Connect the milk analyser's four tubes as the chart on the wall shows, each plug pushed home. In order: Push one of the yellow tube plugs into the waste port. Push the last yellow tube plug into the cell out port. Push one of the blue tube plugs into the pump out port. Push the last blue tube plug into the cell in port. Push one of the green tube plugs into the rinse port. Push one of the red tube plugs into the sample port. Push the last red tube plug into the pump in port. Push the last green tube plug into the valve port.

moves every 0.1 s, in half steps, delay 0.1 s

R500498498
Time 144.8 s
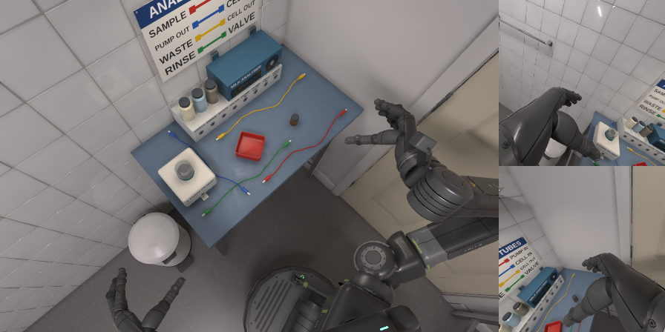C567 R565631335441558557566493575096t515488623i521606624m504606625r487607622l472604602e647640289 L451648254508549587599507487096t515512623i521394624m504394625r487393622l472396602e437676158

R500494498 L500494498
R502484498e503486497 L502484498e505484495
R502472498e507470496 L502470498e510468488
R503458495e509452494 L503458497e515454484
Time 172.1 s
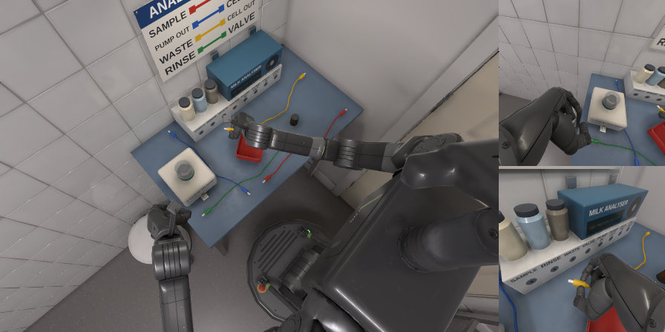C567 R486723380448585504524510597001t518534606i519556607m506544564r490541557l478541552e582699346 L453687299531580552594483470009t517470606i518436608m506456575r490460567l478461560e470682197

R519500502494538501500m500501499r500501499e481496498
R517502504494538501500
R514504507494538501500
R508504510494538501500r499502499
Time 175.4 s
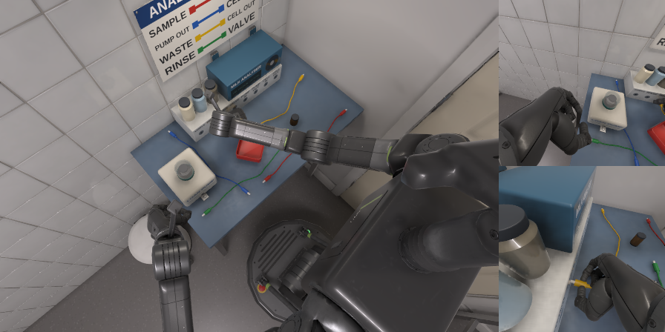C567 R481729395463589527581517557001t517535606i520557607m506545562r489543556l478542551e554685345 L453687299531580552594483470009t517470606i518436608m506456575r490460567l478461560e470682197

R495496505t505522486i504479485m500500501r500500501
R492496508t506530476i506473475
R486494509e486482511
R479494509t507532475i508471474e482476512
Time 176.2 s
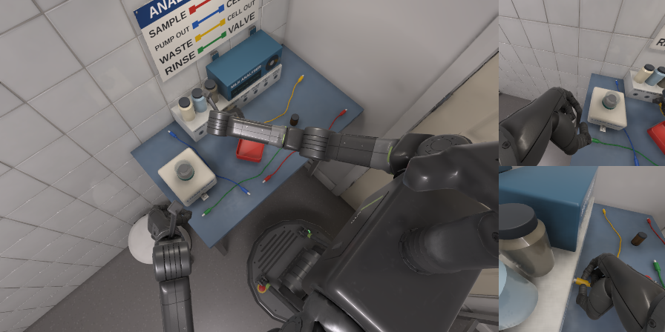C567 R479729395463589526581517556000t515539605i518560607m506545563r490543556l478542551e552682347 L453687299531580552594483470009t517470606i518436608m506456575r490460567l478461560e470682197

R484492512e486480509
R494492520e498482519
Re500486518
R487492513
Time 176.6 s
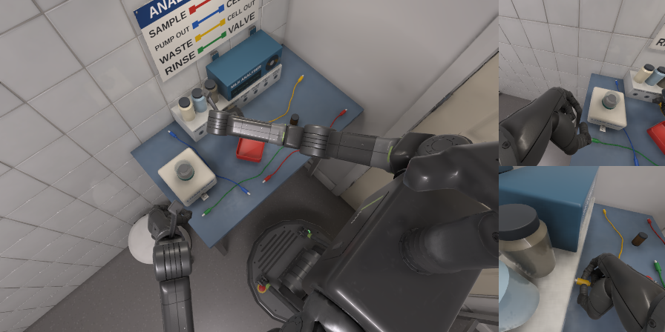C567 R479729396463589526581517556000t514540605i518560607m506545562r490543556l478542551e551681348 L453686299531580552594483470009t517470606i518436608m506456575r490460567l478461560e470682197

R484494512
R494494520
R497492525
R491494523
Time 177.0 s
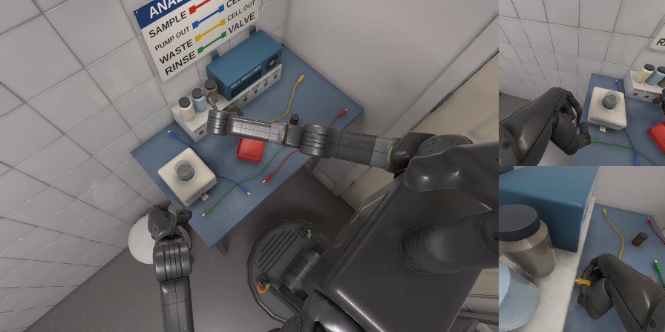C567 R479729396463589526581517556000t513540605i518560607m506545562r490543556l478542551e551680349 L453687299531580552594483470009t517470606i518436608m506456575r490460567l478461560e470682197

R485494518
hold
hold
hold
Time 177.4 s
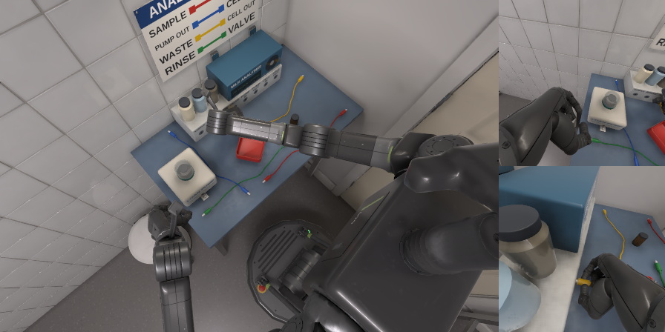C567 R479729396463589526581517556000t512540604i518561607m506545562r490543556l478542551e551680349 L453686299531580552594483470009t517470606i518436608m506456575r490460567l478461560e470682198

hold
R484494512
R480494511e485482505
R488492519e493482516
R497492525e504488520
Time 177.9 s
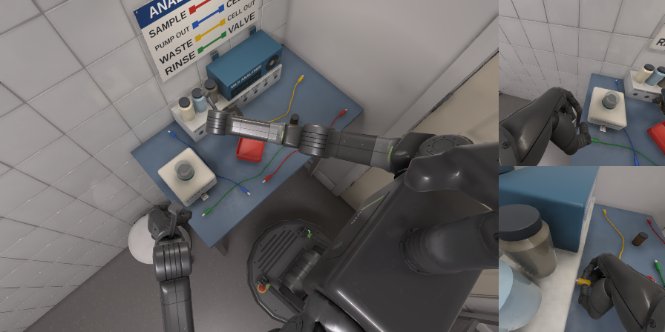C567 R478729396463589527581517556000t512541604i518561607m506545562r490543556l478542551e550679349 L453687299531580552594483470009t517470606i518436608m506456575r490460567l478461560e470682198

R490492521
R482492512
R489494517
R500494520
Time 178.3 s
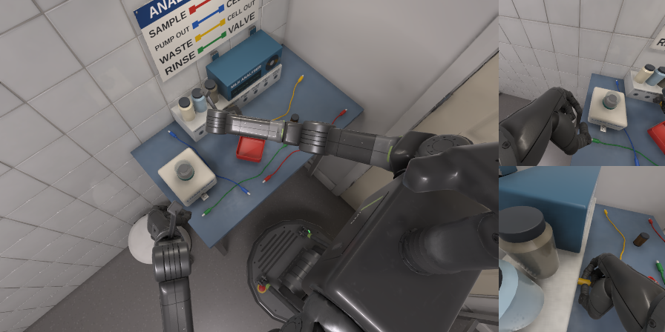C567 R478729397463589527581517556000t512541604i518561607m506545562r490543556l478542551e550678350 L453687299531580552594483470009t517470606i518436608m506456575r490460567l478461560e470682197

R499494521
R492494518
R489494517
R489494517
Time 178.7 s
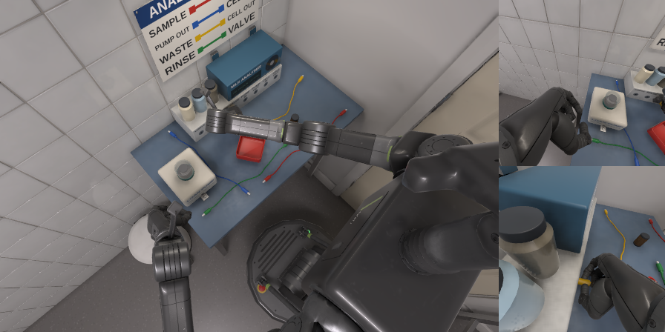C567 R478729397463589526581517556000t512541604i518561607m506545562r490543556l478542551e551678350 L453687299531579552594483470009t517470606i518436608m506456575r490460567l478461560e470682197

hold
hold
hold
R498496511
R505498505
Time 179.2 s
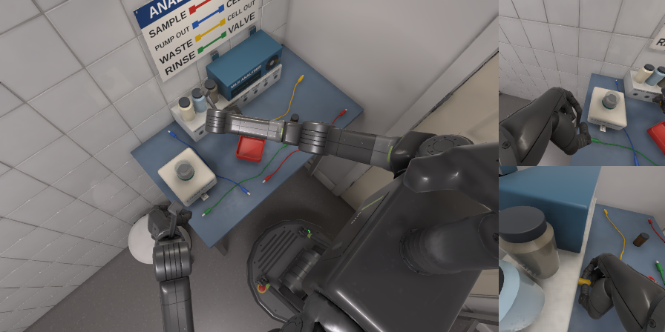C567 R478729397463589526581517556000t512541604i518561607m506545562r490543556l478542551e550678350 L453687299531580552594483470009t517470606i518436608m506456575r490460567l478461560e470682198

R508498500
R510498498
hold
R508498500
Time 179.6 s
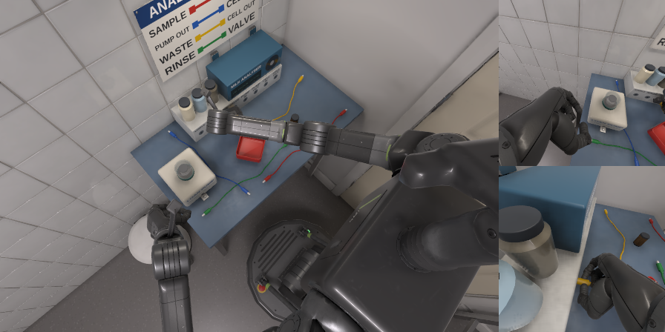C567 R478729396462589526580517557000t514541605i518561607m506545562r490543556l478542551e552680351 L452687300531580552594482470009t517470606i518436608m506456575r490460567l478461560e470682197

Rt508526476i508467474
hold
hold
Rt504515490i503481490 L505504493500492502500t499506500i499494500
R507498503t501500500i500499500 L504514483499482506500t499511501i499489500
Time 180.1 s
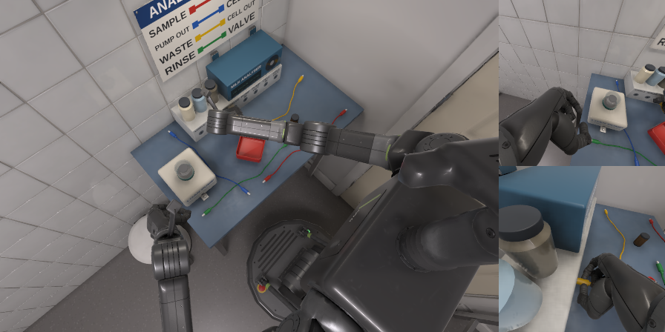C567 R478729396462589526580517557000t514540605i518561607m506545562r490543556l478542551e552680351 L452687299531580552594483471009t517471606i518436608m506456575r490460567l478461560e470682197

Rt500499500i500501500 L504524472498472509500
R504498499t500499500i499503500 L505532466496464511500
R509490494503500503500t500499499i499503499 L504538464496460511500t500501500
R515476484506498507500t500499499i499503499 L504540464496458511500
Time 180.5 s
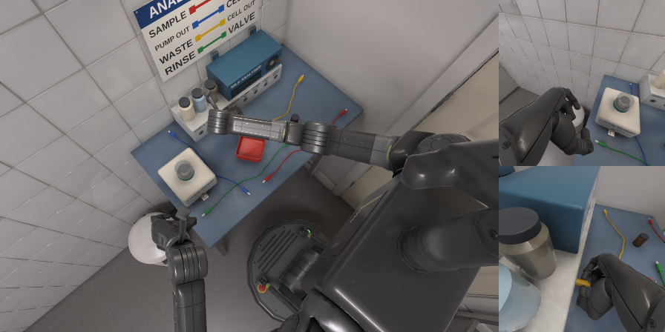C567 R479729396462589527581517557002t514537606i518562608m506545562r490543556l478542551e553680351 L452692294516582556599488490025t516481607i517426608m506456575r490460567l478461560e475684194

R527460465508494510500t501492501i499504500m500499504r500498503l500498503 L504540464494460512500
R539448446511488512500t503493501i500502501m500499506r500497504l500499503 L504540464492460510500
R548448430511484512500i500500501m500501507r500498507l501498506e574542510 L504544464492460510500
R554452420510482510500i500498500m500500506l501500504e574538508 L503546467492460508500
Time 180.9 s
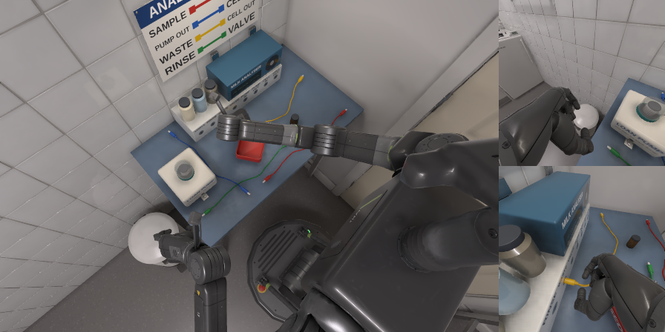C567 R484721389455584530576519562009t516531606i518566608m506544567r490541559l478541553e561686352 L451701287495584554598495517025t517481607i517425608m506456575r490460567l478461560e483690193

R555458416510482510500m500500505r500499503l500500503e566532502 L503544475491468506500
R555462414510482510500m500499504r500500502l500500502e563530496 L500538484491478504500
R554468412510480508500m500500502r500500502e558534483 L500524492
R554470412508480508500m500500502r500500502e555542461
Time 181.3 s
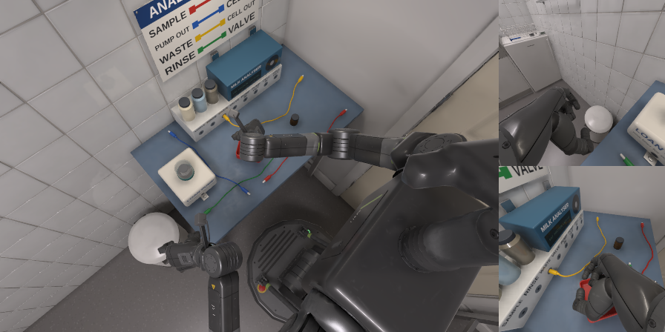C567 R494713372446579530567519572009t517530606i518564608m506544573r490540564l478540558e575693352 L451709282482586547593500536025t517481607i517425608m506456575r490460567l478461560e490695194

R554472412508480508500r500500502l501500501e554550439
R555472414508480508500e553550427
R555474414508480508500e554542429
R553476416506480507500l500499501e554532439
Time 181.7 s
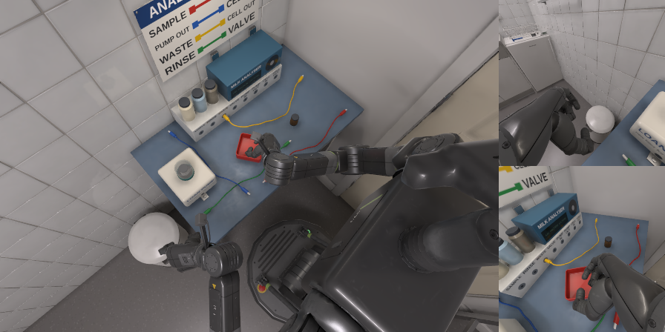C567 R505707355438574526555518581009t517530606i518564607m506544574r490540566l479540559e585702343 L451710281482587547593500536025t517481607i517425608m506456575r490460567l478461560e490695194

R542480431506484507500e543520455
R530488452503488505500e530512471
R515494476
hold
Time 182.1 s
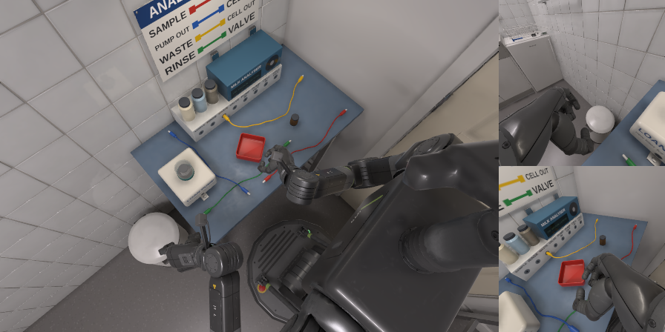C567 R512704342432571521546518587009t517530606i518564607m506544574r490540566l478539560e594707333 L451710281482586547593500536025t517481607i517425608m506456575r490460567l478461560e490695194

hold
hold
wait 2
R498500502 L503498503
hold
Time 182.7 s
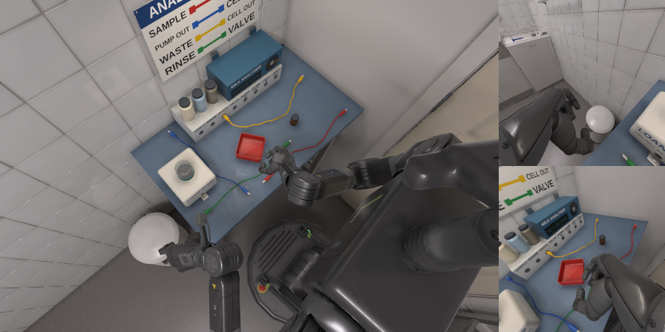C567 R512704342432571521546518587009t517530606i518564607m506544574r490540566l478539560e595707333 L451710281482586547593500536025t517481607i517425608m506456575r490460567l478461560e490695194

hold
hold
hold
R500500502 B500499495
B501497487
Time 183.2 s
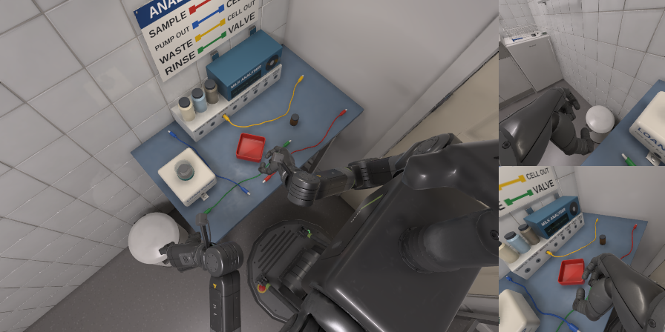C567 R512704342432571521546518587009t517530606i518564607m506544574r490540566l478539560e595707333 L451710282482586547593500536025t517481607i517425608m506456575r490460567l478461560e490696195

B502494476
B503492466
R501500506500500500500 B503490457
B504488450
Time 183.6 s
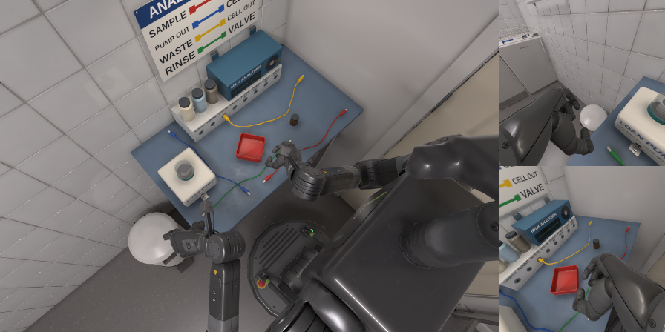C567 R520704348434571527552518583009t517530606i518564607m506544574r490540566l478539560e600707333 L454710293485586548596500529025t517481607i517425608m506456575r490460567l478461560e487696202

B504487442
B504485435
B504484429
B505483425
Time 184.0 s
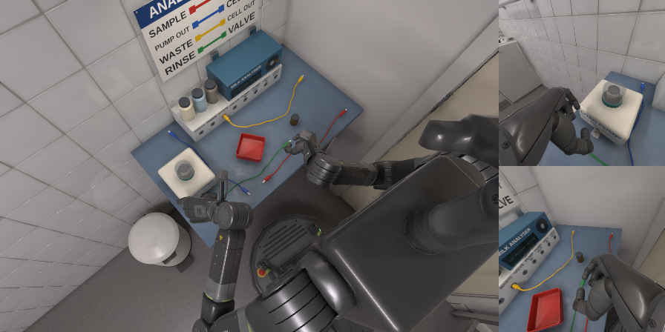C567 R538704360440571538566517573009t517530606i518564607m506544574r490540566l478539560e614707331 L464710318494586550599500511025t517481607i517425608m506456575r490460567l478461560e480696221

B505482421
B505481420
B505481418
B506481418
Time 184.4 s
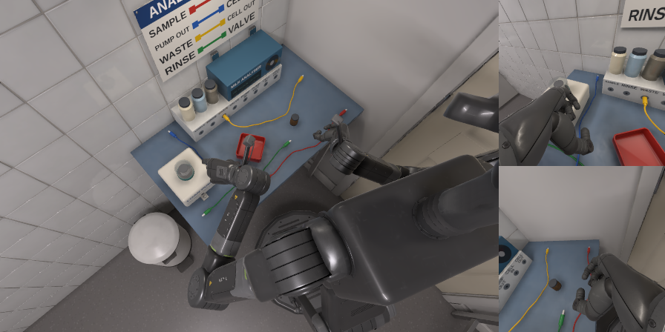C567 R565704371451571551582517555009t517530606i518564607m506544574r490540566l478539560e631707325 L483710347506587550599500488025t517481607i517425608m506456575r490460567l478461560e476696248

B506481420
B505482422
B504483426
L502498500 B504484430
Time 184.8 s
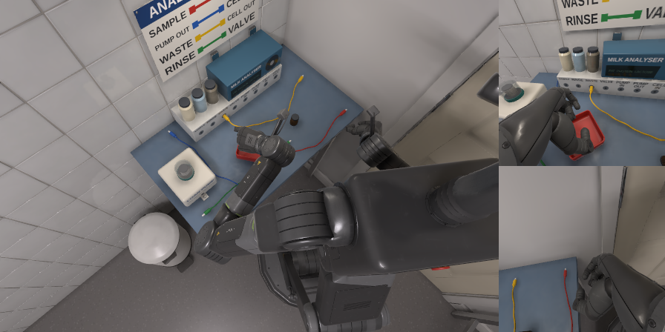C567 R594704376464571561592517534009t517530606i518564607m506544574r490540566l478539560e647707315 L508710372518587547594500465025t517481607i517425608m506456575r490460567l478461560e478696278

B504485436
B504487443
B504489451
B503491460
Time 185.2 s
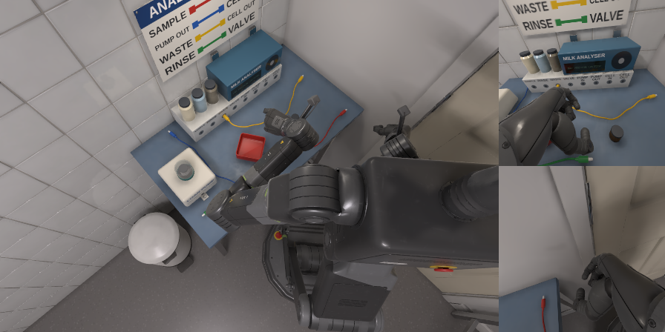C567 R617704374476570567597517517009t517530606i518564607m506544574r490540566l478539560e658707303 L532710386526587543585500448025t517481607i517425608m506456575r490460567l478461560e485696300

B502493468
B502495478
B501497488
hold
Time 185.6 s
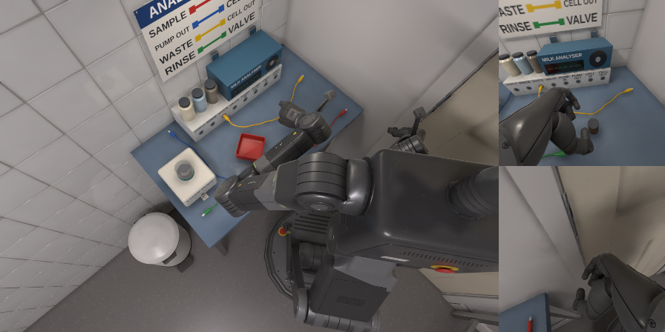C567 R627704372482570569598517508009t517530606i518564607m506544574r490540566l478539560e663707297 L544710391529587541581500441025t517481607i517425608m506456575r490460567l478461560e491696311

hold
hold
hold
hold
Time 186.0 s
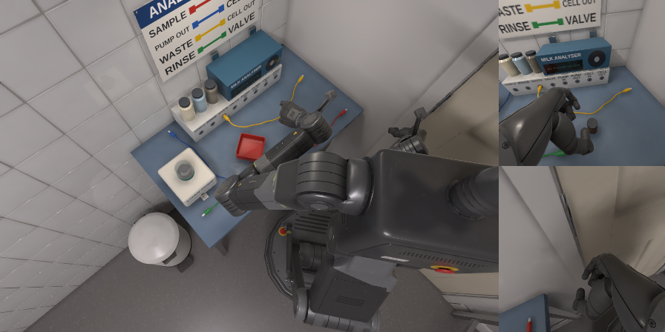C567 R627704371482571569598517508009t517530606i518564607m506544574r490540566l478539560e663707297 L544710391530586540581500441025t517481607i517425608m506456575r490460567l478461560e491696311

L504514507
L507530515
L510554525
L513566530500498500500
L510572526e516510498
